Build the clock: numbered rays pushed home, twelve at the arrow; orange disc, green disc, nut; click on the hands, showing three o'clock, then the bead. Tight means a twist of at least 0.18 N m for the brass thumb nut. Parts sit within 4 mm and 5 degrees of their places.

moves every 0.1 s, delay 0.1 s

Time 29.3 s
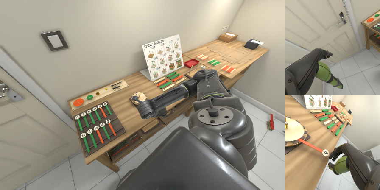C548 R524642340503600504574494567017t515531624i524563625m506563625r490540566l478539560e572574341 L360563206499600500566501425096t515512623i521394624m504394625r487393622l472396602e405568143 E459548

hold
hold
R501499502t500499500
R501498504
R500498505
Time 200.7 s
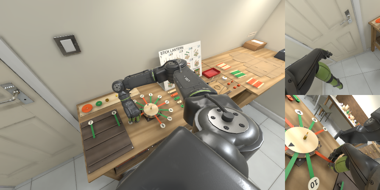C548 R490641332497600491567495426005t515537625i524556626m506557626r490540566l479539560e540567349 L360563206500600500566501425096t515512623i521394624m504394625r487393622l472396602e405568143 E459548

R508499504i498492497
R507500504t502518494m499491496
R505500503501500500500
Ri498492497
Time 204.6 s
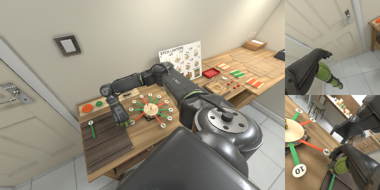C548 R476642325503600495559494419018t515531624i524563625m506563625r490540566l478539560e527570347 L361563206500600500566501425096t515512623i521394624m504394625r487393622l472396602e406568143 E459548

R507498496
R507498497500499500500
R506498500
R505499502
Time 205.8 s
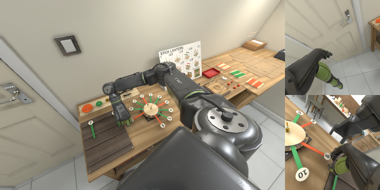C548 R477642329502600495554494416019t515530624i523564626m506563625r490540566l478539560e529570347 L361563206499600500566501425096t515512623i521394624m504394625r487393622l472396602e406568143 E459548

R497501508500504500500i501498499
R498500505500503500500
R500499503
hold
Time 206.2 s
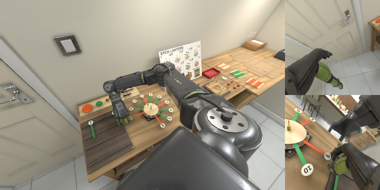C548 R476642331502600495550494413018t515530624i524563625m506563625r490540566l478539560e528571347 L361563206499600500566501425096t515512623i521394624m504394625r487393622l472396602e406568143 E459548

R502499501
R504499502
R507499503i499499500
R508499504
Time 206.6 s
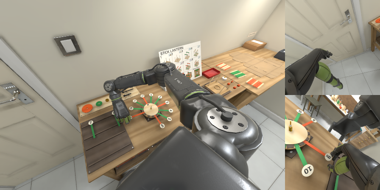C548 R477642332502600495550494413018t515530624i524563625m506563625r490540566l478539560e530570347 L361563206500600500566501425096t515512623i521394624m504394625r487393622l472396602e406568143 E459548

R508500504
R508500504e503495502
R507499503e503495502
R506498502i500501500
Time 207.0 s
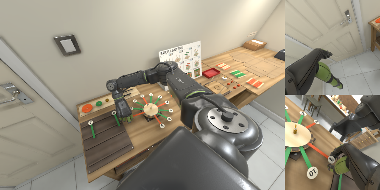C548 R480642334502600495550494413018t515530624i523563625m506563625r490540566l478539560e531569348 L360563206500600500566501425096t515512623i521394624m504394625r487393622l472396602e405568143 E459548

R504499502
hold
hold
hold
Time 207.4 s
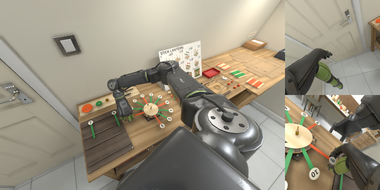C548 R481642334502600495550494413018t515530624i523563625m506563625r490540566l478539560e532569348 L360563206499600500566501425096t515512623i521394624m504394625r487393622l472396602e405568143 E459548

hold
Rt500488500i500512500m500512500
R502500500
R502502500
R501503500
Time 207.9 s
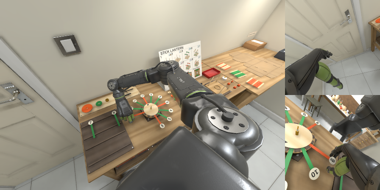C548 R481643334502600495550494413040t515520624i523575625m506574625r490540566l478539560e532569348 L360563206499600500566501425096t515512623i521394624m504394625r487393622l472396602e405568143 E459548

R501502500
hold
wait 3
R501500499
R499500499
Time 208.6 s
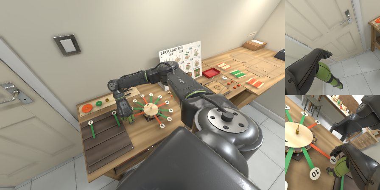C548 R481643334502600495550494413042t515518624i523575625m506575625r490540566l478539560e532569348 L360563206500600500566501425096t515512623i521394624m504394625r487393622l472396602e405568143 E459548

R496499498
R491498495
R486498492
R484499491501500500500
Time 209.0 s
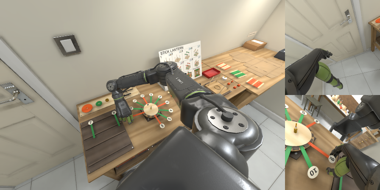C548 R477643333502600495550494413042t515518624i523575625m506575625r490540566l478539560e528570347 L360563206499600500566501425096t515512623i521394624m504394625r487393622l472396602e405568143 E459548

R487499493t500507500i500494500m500494500
R492499496t500512500i500488500m500488500
R497499499t500505500i500494500m500495500
R499499503500501500500t501512498i500495499m500495499r500500498l501500499
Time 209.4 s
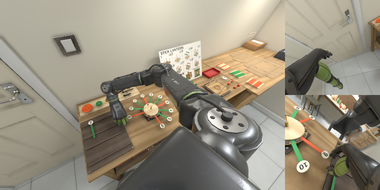C548 R472643330502600495550495413025t515527624i523567625m506566625r490540566l478539560e525571346 L361563206500600500566501425096t515512623i521394624m504394625r487393622l472396602e406568143 E459548

R500498506500502500500t500503500i500497500m500497500r500501500
R500498508t501513496i499492498m500492498r500500499
R499498508500502501500t503526489i498485495m499485494r500500497l500500498
R499498506t500504499i500498499m500498499r500500499l499500500
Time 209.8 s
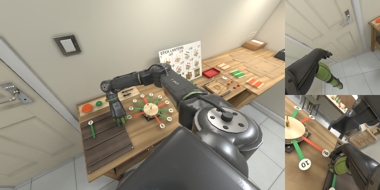C548 R471643333502600495548495412011t515536622i523561624m506561624r490540565l479539559e524571346 L361563206499600500566501425096t515512623i521394624m504394625r487393622l472396602e405568143 E459548

R500499503t501510497i500495499m500495499r500501498l500500499
R501499501500500500500t499484506i501507503m500508504r500500502l500500502
Rm500506503
Rt499486504i501506502r500500502
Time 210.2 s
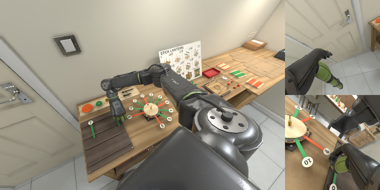C548 R471642334502600495547495412005t516540622i523559624m506559624r490540565l478539559e524571346 L361563206499600500566501425096t515512623i521394624m504394625r487393622l472396602e405568143 E459548

hold
hold
hold
hold
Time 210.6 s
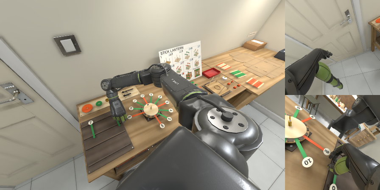C548 R471642334502600495547495412018t515530624i524563625m506563625r490540566l478539560e524571346 L361563206500600500566501425096t515512623i521394624m504394625r487393622l472396602e406568143 E459548

hold
R502498500
R502496501
R503493501
R504491501
R504493501
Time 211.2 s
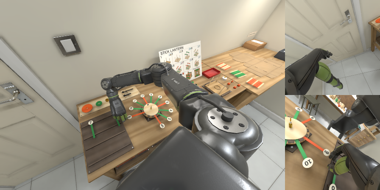C548 R472640335502600495547495412018t515530624i524563625m506563625r490540566l478539560e525569347 L361563206500600500566501425096t515512623i521394624m504394625r487393622l472396602e406568143 E459548

R503496501
R504498501
R505500501
R504500501
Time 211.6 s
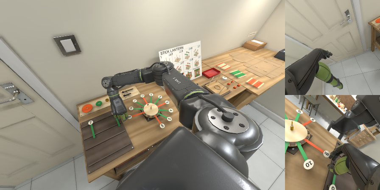C548 R473639335502600495547495412018t515530624i524563625m506563625r490540566l478539560e526569347 L361563206500600500566501425096t515512623i521394624m504394625r487393622l472396602e406568143 E459548

R504500501
R504501500
R504503499500499499500
R504505497500498499500e497499499
R504506497500498500500
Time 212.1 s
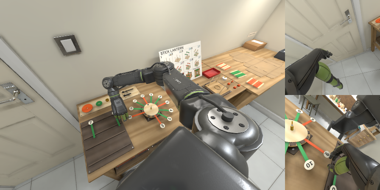C548 R474640335502600495547494412018t515530624i523562625m506563625r490540566l478539560e526569347 L361563206500600500566501425096t515512623i521394624m504394625r487393622l472396602e406568143 E459548

R503504498500498500500i501501500
hold
Ri501502501
R503500500
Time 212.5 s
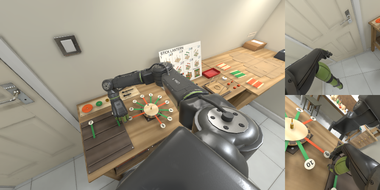C548 R474642334502600495549494413018t515530624i524562625m506563625r490540566l478539560e526570347 L361563206500600500566501425096t515512623i521394624m504394625r487393622l472396602e406568143 E459548

hold
Ri501502500
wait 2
R504500500
R504500499500500500500
R504500499
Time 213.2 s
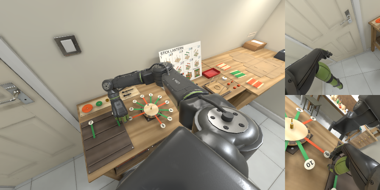C548 R474642333502600495549494413018t515530624i524563625m506563625r490540566l478539560e526570347 L361563206500600500566501425096t515512623i521394624m504394625r487393622l472396602e406568143 E459548

R505500500
Ri500502501
R506500502
R509500503
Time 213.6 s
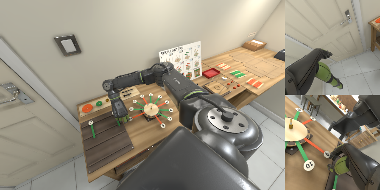C548 R474642333502600495549494413019t515530624i523563626m506563625r490540566l478539560e527570347 L361563206500600500566501425096t515512623i521394624m504394625r487393622l472396602e406568143 E459548

R511501504i501502500
R513501506i502502500
R514500507
R513500506
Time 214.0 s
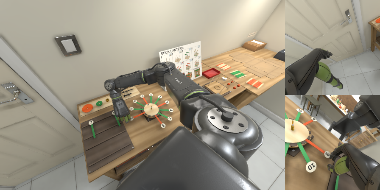C548 R477642334502600495549494413019t515530624i523564625m506563625r490540566l478539560e530570348 L361563206500600500566501425096t515512623i521394624m504394625r487393622l472396602e406568143 E459548

R511501505i503501500
R508501504
R507500503
hold
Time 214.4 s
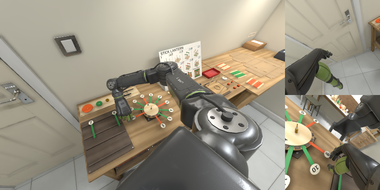C548 R479642335502600495549494413019t515530624i524564625m506563625r490540566l478539560e531570348 L361563206500600500566501425096t515512623i521394624m504394625r487393622l472396602e406568143 E459548

Ri502501501
hold
Ri502500501
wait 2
R504501502i502501500
R502501501
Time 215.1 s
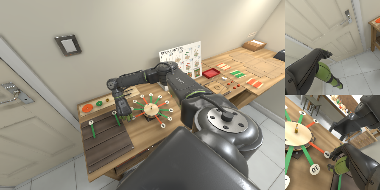C548 R479642335502600494549494413018t515530624i524563626m506563625r490540566l478539560e532570348 L361563206500600500566501425096t515512623i521394624m504394625r487393622l472396602e406568143 E459548

R500500499i502501499
R499499498
R499497499
R500493499
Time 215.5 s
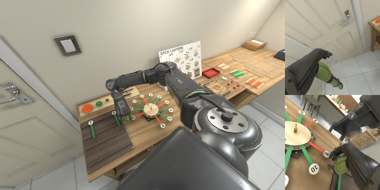C548 R478642334502600495549494413019t515530624i525563625m506563625r490540566l478539560e530570348 L361563206499600500566501425096t515512623i521394624m504394625r487393622l472396602e406568143 E459548

R501487500
R501482500500501500500
R499485500500505500500i499500500
R497491501501511500500i498499500e505494502
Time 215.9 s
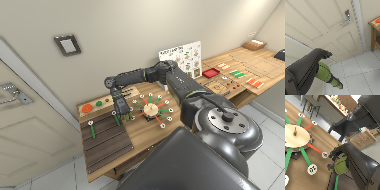C548 R477637334502600495548494412019t515530624i526564625m506563625r490540566l478539560e531567348 L360563206500600500566501425096t515512623i521394624m504394625r487393622l472396602e406568143 E459548

R493496502501521500500e508496502
R488499503501531501500i499500500e514501501
R485499503501539501500t500504499i499499500m500497499r500500499l501500499e519502501
R483499503501544501500t500502500i500498500m500498500r500500501e523501501
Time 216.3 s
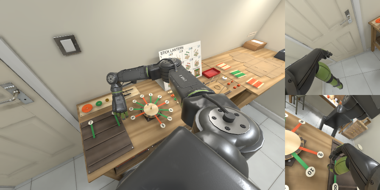C548 R473635335500600496512496401018t515530624i524563625m506563625r490540566l478539560e537567349 L360563206500600500566501425096t515512623i521394624m504394625r487393622l472396602e406568143 E459548

R482500503500546501500t500503499i500499500m500498499r500500499e526500500
R482499503500547501500t500505499i500498499m500498499r500500497l500500498e528499499
R482499504500546502500t500501500i500501500m500499500r499500500l500500501e525498499
R483500503499542502500t500503500i500498500m500498500r500500499l500500499e521496499
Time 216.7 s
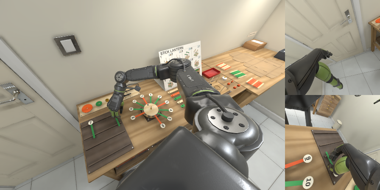C548 R464635337498600497446496416011t515535623i523561624m506560624r490540564l479539558e547566349 L360563206499600500566501425096t515512623i521394624m504394625r487393622l472396602e405568143 E459548

R487503502499534502500t500503500r500500497l500500497
R491506501500525502500t500497501i500500501m500502501r500500501l500500501
R495507501500514501500l500500502
R498505501500506501500r500500502l500500502
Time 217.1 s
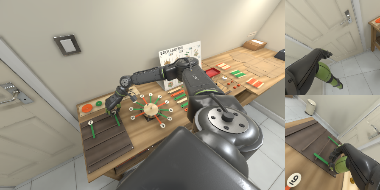C548 R458637338495600498415494448011t515535624i524561625m506560625r490540564l479539558e551565349 L360563206500600500566501425096t515512623i521394624m504394625r487393622l472396602e405568143 E459548

Rr500500501l500500501
hold
R502499499500500500500
hold
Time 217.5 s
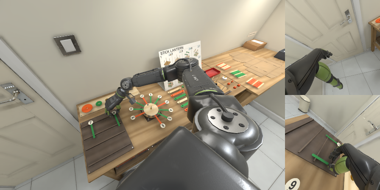C548 R458638338494600498413494451015t515532624i524562626m506562626r490540566l478539560e551565349 L360563206500600500566500425096t515512623i521394624m504394625r487393622l472396602e405568143 E459548

hold
hold
R501501500
R501503499
R502507499
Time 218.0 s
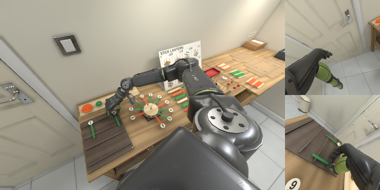C548 R458639338494600498413494451015t515532624i524562626m506562626r490540566l478539560e551566349 L360563206500600500566501425096t515512623i521394624m504394625r487393622l472396602e405568143 E459548

R502511499
R501513500
R501513500
R501509499
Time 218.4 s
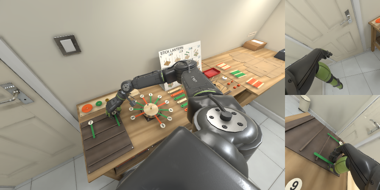C548 R458644338494600497413494451015t515532624i524562626m506562626r490540566l478539560e550569348 L360563206499600500566501425096t515512623i521394624m504394625r487393622l472396602e405568143 E459548

R501504500
Rt499505500i500494500m500494500
hold
Rt499505500
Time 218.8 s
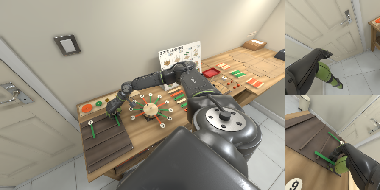C548 R458645338494600498413494451012t516533625i524559626m506559626r490540566l478539560e549569348 L360563206499600500566501425096t515512623i521394624m504394625r487393622l472396602e405568143 E459548

Rt500507498i500496498m500497498
Rt501516495i499492497m500494497r500501498l501500498
Rt502523491i498490496m499491495r500500497
Rt502524490i497489496m499490495l501501497
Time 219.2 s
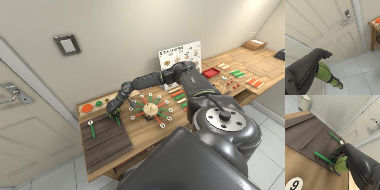C548 R458645338494600498413494451006t516535624i524555625m506556625r490541565l479539559e549569348 L360563206499600500566501425096t515512623i521394624m504394625r487393622l472396602e405568143 E459548

Rt502524490m499490495r500500497
Ri498488495m500489495r500500497l501500497
Rl500500498
Ri498487495r500500497l500500498
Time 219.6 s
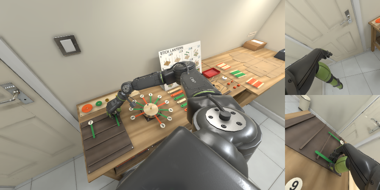C548 R458645338494600498413494451005t516537624i524556625m507556625r490540561l479540556e549569348 L360563206499600500566501425096t515512623i521394624m504394625r487393622l472396602e405568143 E459548

R501502499t501520492i497489496m498490495l500500498
R502499499t501519493i497490496m498491495r500501497l500501498
R502492499t501517494i497491496m499491496l500501498
R501481500500500500500t502516494m500492496r500501498l500501498e503488502
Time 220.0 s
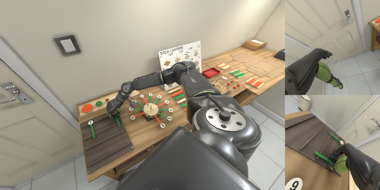C548 R458645338494600498413494451005t515536624i524556625m506556625r490541558l479540553e550569348 L360563206500600500566501425096t515512623i521394624m504394625r487393622l472396602e405568143 E459548

R503476499500497500500e504487502
R507478497500492500500r500501499l500501499e505491501
R512486496500485500500t502520492i499490496m499491495e504497500
R517493494501475500500t502522491i498489496m499490495r499501499e499501500
